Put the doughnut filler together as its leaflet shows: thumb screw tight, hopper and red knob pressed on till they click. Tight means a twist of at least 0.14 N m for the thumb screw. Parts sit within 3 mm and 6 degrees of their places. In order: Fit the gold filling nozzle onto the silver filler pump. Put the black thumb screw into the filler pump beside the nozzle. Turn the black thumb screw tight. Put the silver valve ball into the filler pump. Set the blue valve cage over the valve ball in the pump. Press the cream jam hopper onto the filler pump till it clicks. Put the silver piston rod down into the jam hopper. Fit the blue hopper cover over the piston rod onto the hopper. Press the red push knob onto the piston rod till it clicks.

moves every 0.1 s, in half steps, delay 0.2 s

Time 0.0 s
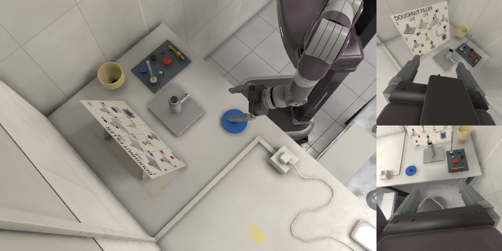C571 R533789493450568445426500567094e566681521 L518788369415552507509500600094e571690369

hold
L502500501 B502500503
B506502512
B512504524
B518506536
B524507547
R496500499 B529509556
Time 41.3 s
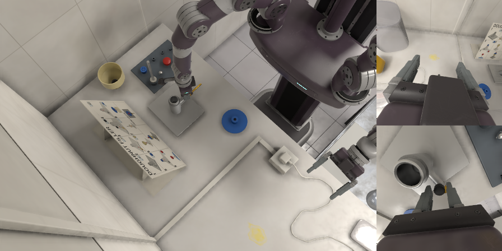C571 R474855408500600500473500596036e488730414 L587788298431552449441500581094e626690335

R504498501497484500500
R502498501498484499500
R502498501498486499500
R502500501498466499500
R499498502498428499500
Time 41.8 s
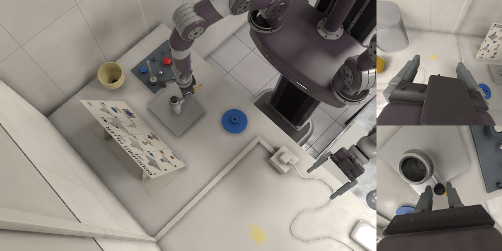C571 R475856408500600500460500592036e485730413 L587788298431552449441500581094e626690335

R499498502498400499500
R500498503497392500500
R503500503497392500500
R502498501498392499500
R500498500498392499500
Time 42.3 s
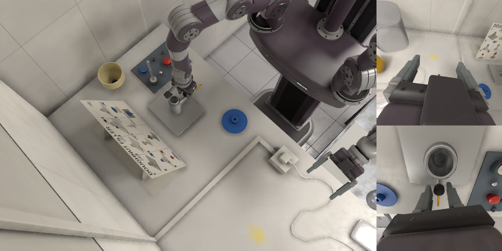C571 R474856408500600500412500547036e483729412 L587788298431552449441500581094e626690335

R502500501498392499500
R500500503499416502500
R500498503499458502500
hold
hold
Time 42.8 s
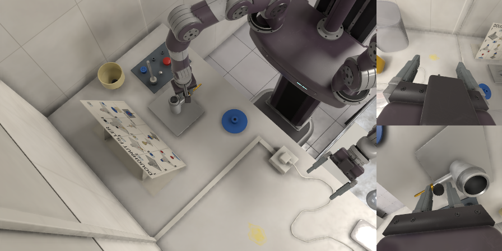C571 R475856408500600500410500456036e483730412 L587788298431552449441500581094e626690335

R502500501500502500482
hold
hold
hold
R498498499500500500492
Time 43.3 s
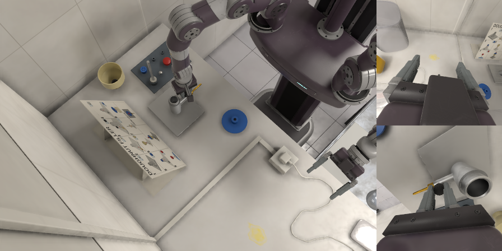C571 R475856408500600500412500452024e483730412 L587788298431552449441500581094e626690335

hold
hold
hold
R497498500500546500500
R497498500500590500500
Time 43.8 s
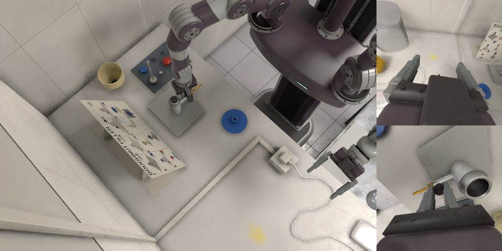C571 R475856408500600500412500452024e483730412 L587788299431552449441500581094e626690335

R497498500502610501500
R498498499502612501500
R498498499502612501500
R498498499502612501500
R498498499502612501500
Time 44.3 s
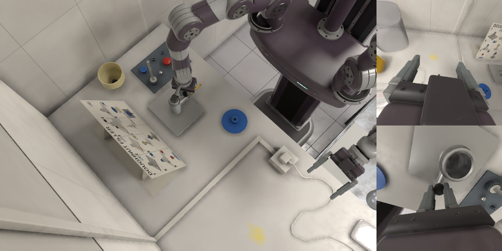C571 R475856408500600499405501533024e482730412 L587788299431552449441500581094e626690335

R499498502502612501500
R499498502502610501500
R499498502503610500500
R500498500503612500500
R500498500503612500500
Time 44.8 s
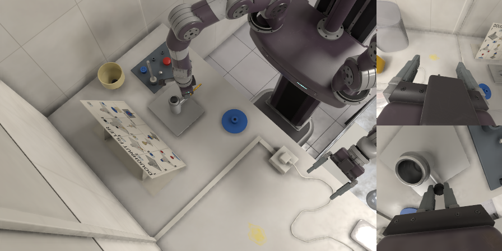C571 R475856408500600499478501598024e482730413 L587788298431552449441500581094e626690335

R500498500503612500500
R500498500503612500500
R500498500503610500500
R500498500503610500500
R500498500503610500500
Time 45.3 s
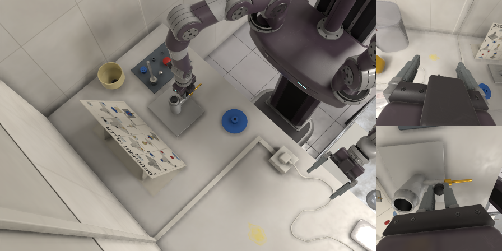C571 R475856408500600499572501569024e482730412 L587788298431552449441500581094e626690335

R500498500503610500500
R500498500501612498500e491498495 Le499500502
R500498500501612498500
R500498500500610500500
R500498500500610500500
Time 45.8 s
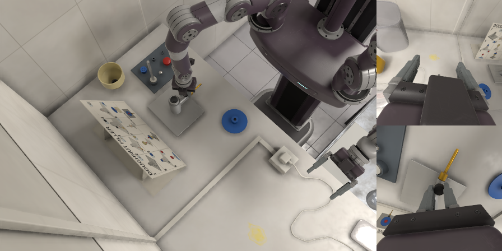C571 R475856408500600500597500474024e481730411 L587788298431552449441500581094e626690335

R500498500500610500500
R500498500502610501500
R500498500502610501500
R500498500502610501500
R500498500502612501500
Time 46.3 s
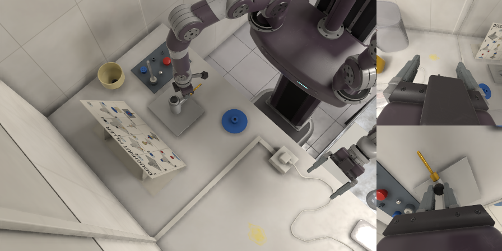C571 R475856408501600500529500404024e482730412 L587788299431552449441500581094e626690335

R500498500502612501500
R500498500503610500500
R500498500503610500500e495500493
R500498500504610501500
R500498500502610501500e498498496
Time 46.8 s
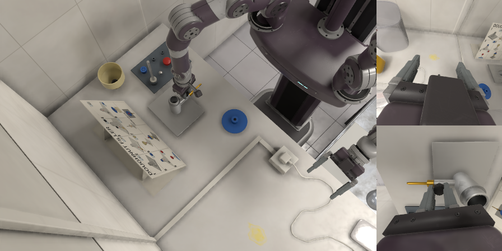C571 R475856408501600499433500426024e482730413 L587788299431552449441500581094e626690335

R500498500502610501500e501500498 Le501500498
R500498500502610501500e501500498
R500498500503610500500
R500498500503610500500e495500496
R500498500502610501500e497498497
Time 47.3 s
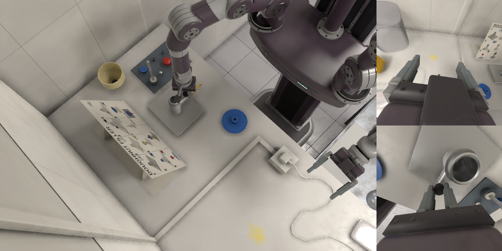C571 R475856408500600500402500518024e482730412 L587788298431552449441500581094e626690335

R498498499502606501500e500500497
R498498499503580503500e500500494
R498498499503552503500e500500494
R498498499502538501500e500500494
R498498499502536501500
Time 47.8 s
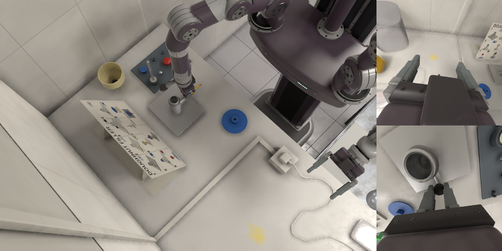C571 R475856408501600500451500587024e482730412 L587788299431552449441500581094e626690335

R498498499502534501500
R497498497503536500500
R497498497503560500500
R497498497503566500500
R497498497502538501500
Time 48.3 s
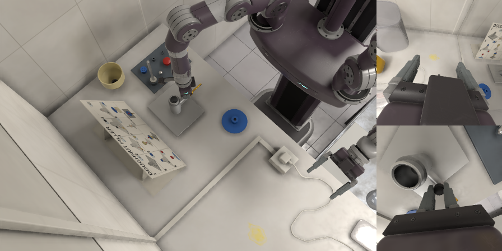C571 R475856408502600501485499599024e481730411 L587788299431552449441500581094e626690335

hold
hold
R497496497502546501500
R497496497503592503500
R497496497504610501500
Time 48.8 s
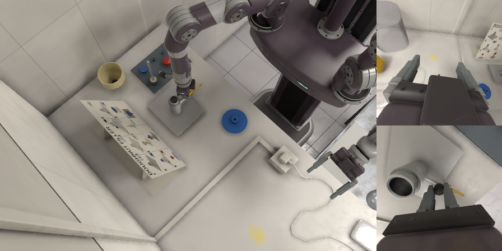C571 R475856408502600501513499599024e481730411 L587788299431552449441500581094e626690335

R497496497504612501500
R497496497504612501500
R497496497503612503500
R496496499503614503500
R496496499503608503500
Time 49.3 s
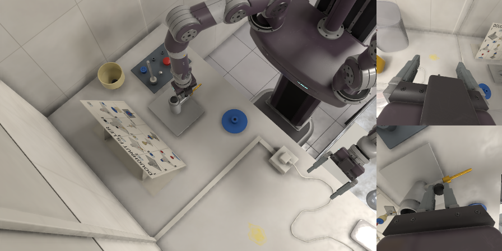C571 R475856408502600501591498541024e481730411 L587788299431552449441500581094e626690335

R497498497503578503500
R495498496502544501500
R496498499499524502500
R496498499499514502500
hold
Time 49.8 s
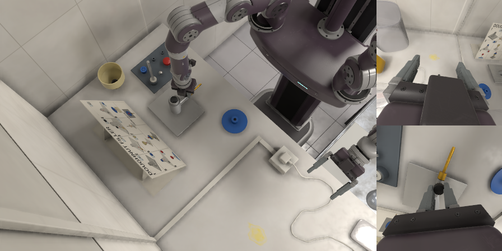C571 R475856408502600502596499474025e481730411 L587788298431552449441500581094e626690335

R497498500
hold
hold
R497498500499502502511
hold
R499498502500500500500
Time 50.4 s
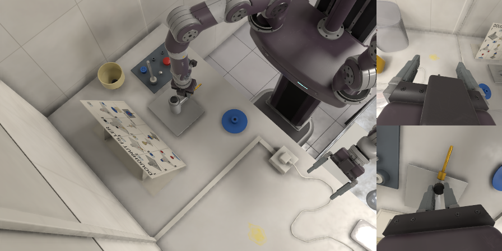C571 R475856408502600501595499470024e481730411 L587788298431552449441500581094e626690335

hold
hold
hold
hold
R502498501498454499500
R502498501498408499500
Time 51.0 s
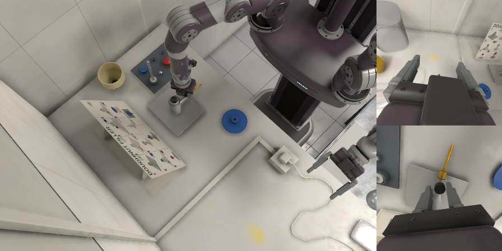C571 R474856408502600501595499469035e481730411 L587788298431552449441500581094e626690335

R502500501497390497500
R500498500496390499500
R502498501496390499500
R500498500498390499500
R500498500498390499500
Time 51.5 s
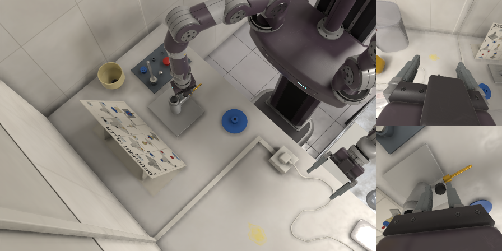C571 R475856408502600501586498551035e481730411 L587788298431552449441500581094e626690335

R502498501496390499500
R502498501496390499500
R502498501497390500500
R502498501498390499500
R502498501497392497500
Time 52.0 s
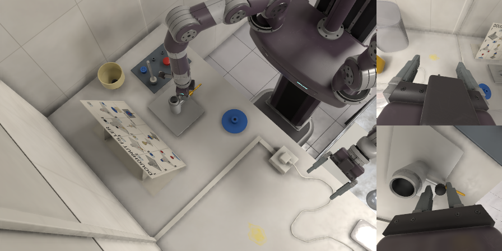C571 R475856408501600501501499600035e481730411 L587788298431552449441500581094e626690335

R502500501497392497500
R499496502496398499500
R499480502496434502500
R497464503493476505500
R494466516491500508500
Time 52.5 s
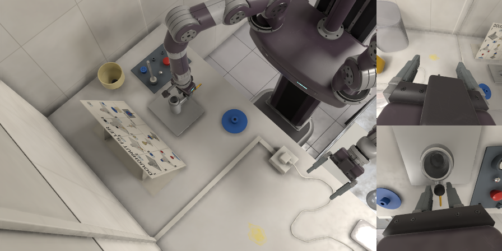C571 R474855408501600501418501557035e480729411 L587788298431552449441500581094e626690335

R488476532486508509500
R486486541485510508500
R478494553481510513500
R470500562476512516500
R466500563473510519500
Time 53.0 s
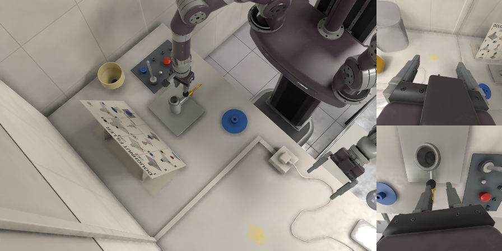C571 R470849414493599490418500557035e488724423 L587788298431552449441500581094e627690335

R460500561474508520510
R452500556473508522500
R447500552473506522500e505536568
R441502550473504522500
R435504547472502523500
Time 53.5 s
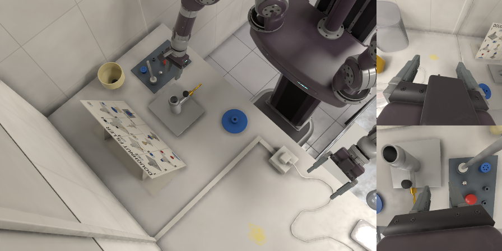C571 R459849430474591468423501563045e500731446 L587788299431552449441500581094e626690335

R441516541475500523500
R451532535477498520500
R472540520481496516500
R489542506487496512500
R500528497492498506500
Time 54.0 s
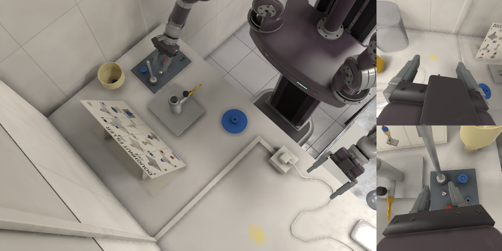C571 R444853442459575448422500562045e497746462 L587788299431552449441500581094e626690335

hold
hold
hold
hold
hold
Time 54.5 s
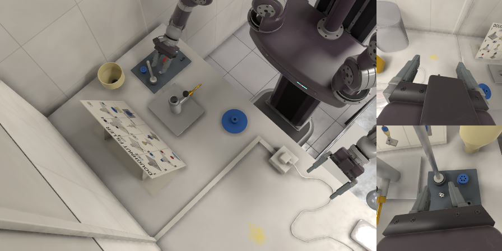C571 R443858442457571444421501561045e497756465 L587788299431552449441500581094e626690335

R502514501502500501490
R502528501
R502538501
R502540501
R502532501
R503522500
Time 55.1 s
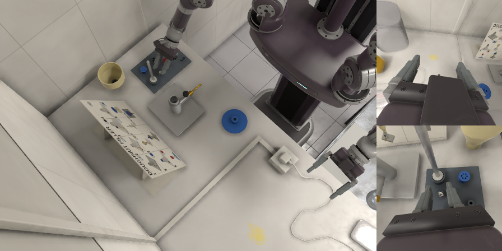C571 R443864442457571444421500561035e497761464 L587788299431552449441500581094e626690335

R502510501
hold
hold
R501498498500500500464
hold
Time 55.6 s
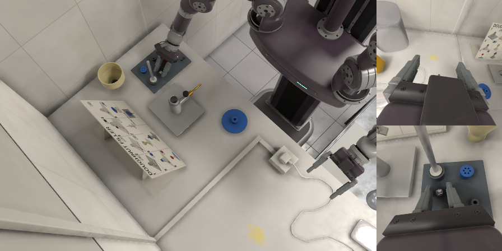C571 R443869442457571444421500561035e497766465 L587788299431552449441500581094e626690335

hold
hold
R502498501
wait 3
R500478500500502500500
R500456500500504500500
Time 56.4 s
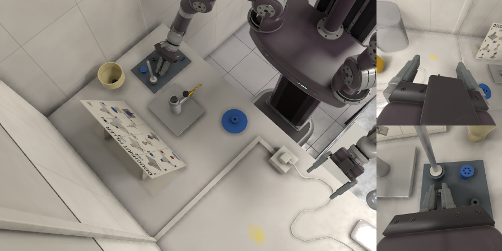C571 R443869442457571444421500561016e497766465 L587788299431552449441500581094e626690335

R505436497500506500500
R514424491500508500500
R536426473500508500500
R559436456497506500500e522422474 Le499500502
R570448441
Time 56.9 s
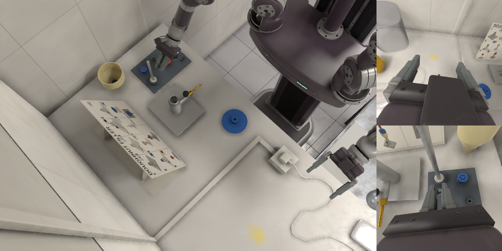C571 R445855441453571448425499566016e498753463 L587788299431552449441500581094e626690335

R567456431
R555460418500494500500
R539460412500490500500
R524464412498490499500
R510468418498490499500
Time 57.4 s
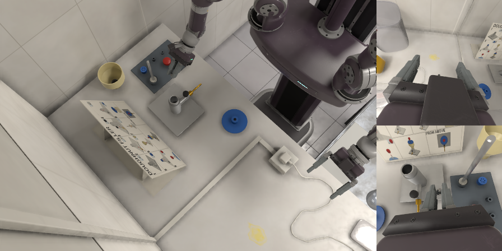C571 R460842423453571448425499566016e506736453 L587788299431552449441500581094e626690335

R504474432499490502500
R504480450499492502500
R502486473
R501494490498498499500
R501498498
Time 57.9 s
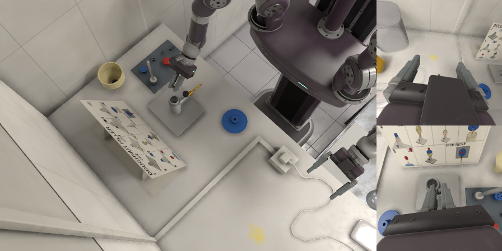C571 R463836405457571444420499560016e507729441 L587788298431552449441500581094e626690335

hold
R501500498
R499500486e493500486
R498500472e487500475
R497506461e484502470
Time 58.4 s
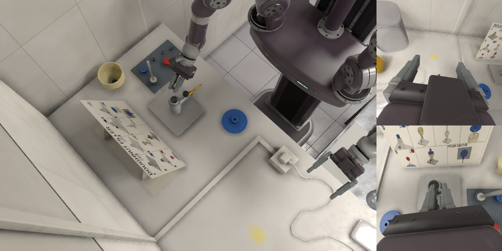C571 R463835404457571444420500560016e507728440 L587788299431552449441500581094e626690335

R497510461e484508470
R498516477e484514478
R501518493e487516491
R502512501e491512498
hold
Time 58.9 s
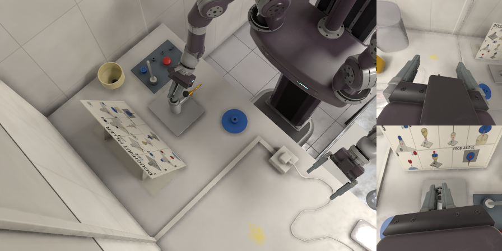C571 R462839396458571444420500560016e502730433 L587788298431552449441500581094e626690335

hold
hold
R502498501500500500516
hold
hold
hold
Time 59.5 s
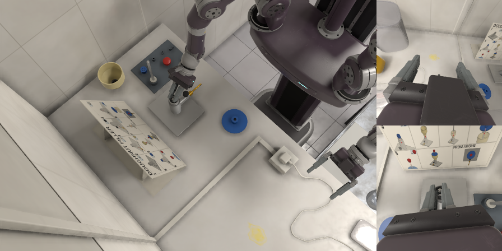C571 R462840396457571443420500560024e501732433 L587788298431552449441500581094e626690336

hold
hold
hold
hold
R493478505500502500500
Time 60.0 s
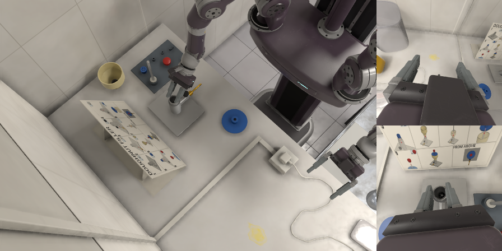C571 R462840396457571443420500560032e501732433 L587788298431552449441500581094e626690336

R481460510500504500500
R455456522500510500500
R430462535500516500500
R411466545500520500500
R403468554500522500500
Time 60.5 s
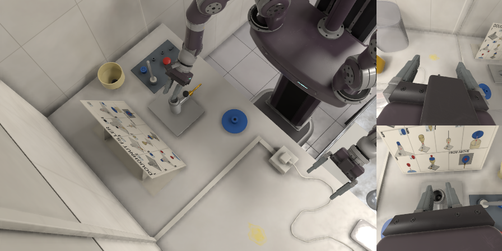C571 R457833398455571445422500563032e501726434 L587788298431552449441500581094e626690335

R408466566500524500500
R418466577502524501500
R434464588502526501500
R448466600500526500516
R462474608500528500500
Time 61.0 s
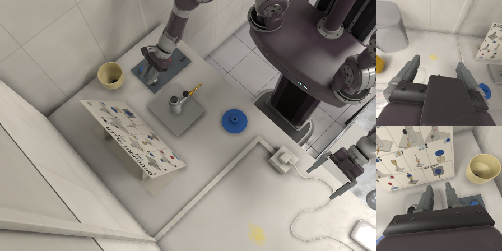C571 R433825414446571455436500577032e495722442 L587788298431552449441500581094e626690335

R472492608502526501500
R480530594502522501500
R485570572500518500500
R492596543500512500500
R499608520502506501500
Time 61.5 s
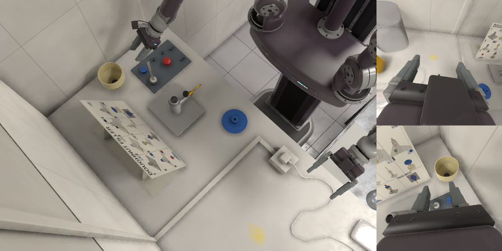C571 R423822440437570468455500589048e494721454 L587788299431552449441500581094e626690335

R502606507
R504596501
R506578500
R507560498
R506532500
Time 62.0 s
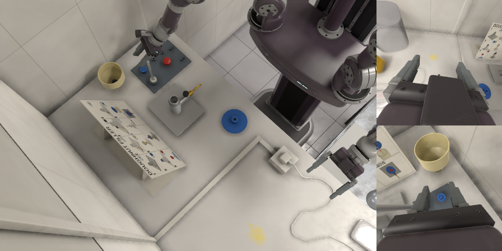C571 R421849447435570471460500591048e490746457 L587788299431552449441500581094e626690336

R504510498
hold
hold
hold
hold
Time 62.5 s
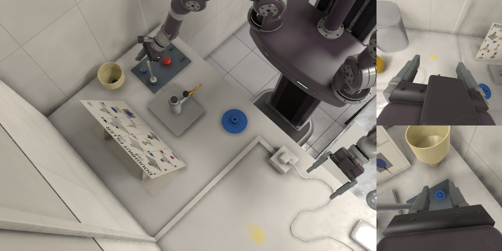C571 R422857446435570472460500592048e490754457 L587788299431552449441500581094e626690336

R503514497500502500500
R504528495
R505538497
R503538500
R503532500
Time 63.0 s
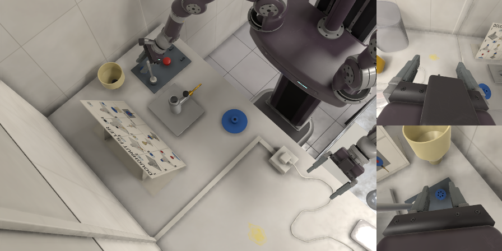C571 R422861446435570472461500592048e490757457 L587788299431552449441500581094e626690336

R503522500
R502510501500500500500
hold
R502498501
R503498500500500500460
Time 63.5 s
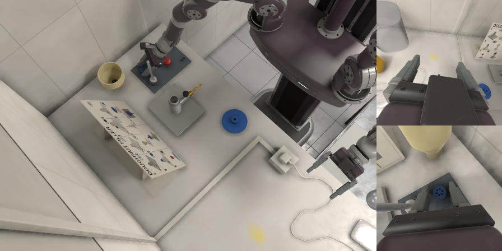C571 R422868446435571472461500592048e490765456 L587788299431552449441500581094e626690336

R503498500500500500460
R502498501500500500467
hold
hold
hold
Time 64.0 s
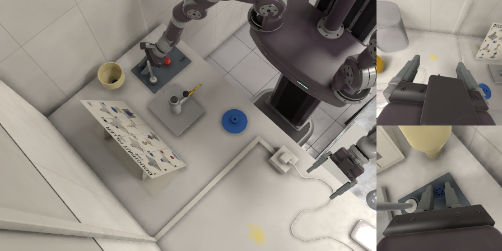C571 R423868446435571472461500592029e490765457 L587788299431552449441500581094e626690336

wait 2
R503478500
R508458499
R532450496500496500500
R561452494500494500500
R583454493500492500500
R594456489498490499500
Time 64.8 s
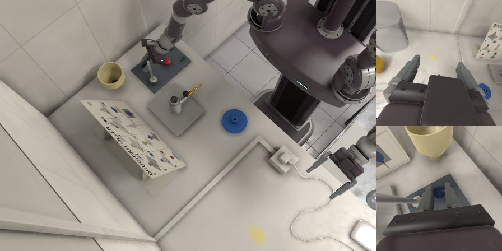C571 R427860445435571471459500591029e491758457 L587788299431552449441500581094e626690335

R595456479497486500500
R591454465497480500500
R577452445498474499500
R560452425498468499500
R539456412498464499500
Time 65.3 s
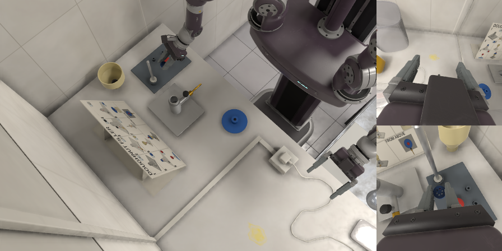C571 R448849441438571465450500587029e500742458 L587788299431552449441500581094e626690335

R525460408497462500500
R514464411497464500500
R510466418497468500500
R509472431497474500500
R507478446498480499500
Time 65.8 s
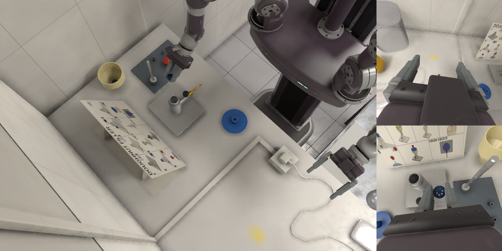C571 R458838417453571447425500566029e501730449 L587788298431552449441500581094e626690336

R504486471500488500500
R501494490
hold
hold
R509500481
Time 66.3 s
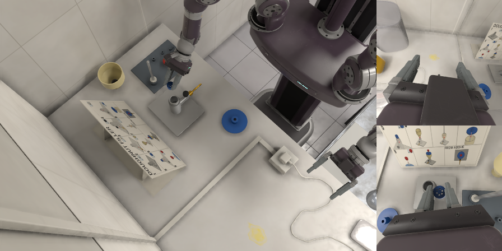C571 R459834408460571442418500557029e500727443 L587788298431552449441500581094e626690336

R513502458
R515506447
R515510447
R510520467
R505526488
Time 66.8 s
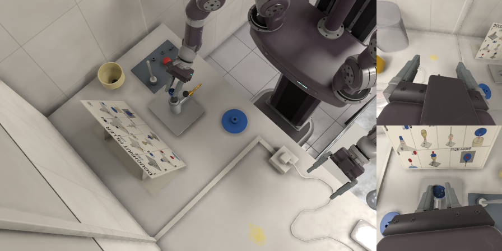C571 R461835399460571442418500557029e501727437 L587788298431552449441500581094e626690336

R502518501
hold
hold
hold
hold
